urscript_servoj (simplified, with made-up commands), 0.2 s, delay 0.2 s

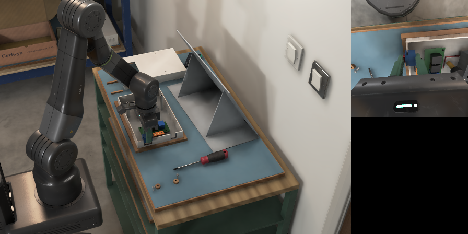R joints -29 31 113 0 36 -151, 399 114 75, 0 0 -100, 0 100 0, 27. Torso joints 423. Base. Camera 19 -1194 1370, 26 70 -66, 94 -34 1
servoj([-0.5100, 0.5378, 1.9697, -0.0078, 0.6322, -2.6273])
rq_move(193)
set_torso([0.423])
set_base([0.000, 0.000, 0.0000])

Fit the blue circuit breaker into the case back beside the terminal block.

servoj([-0.5101, 0.5926, 1.9809, -0.0067, 0.5667, -2.6275])
rq_move(216)
set_base([0.000, 0.000, 0.0001])
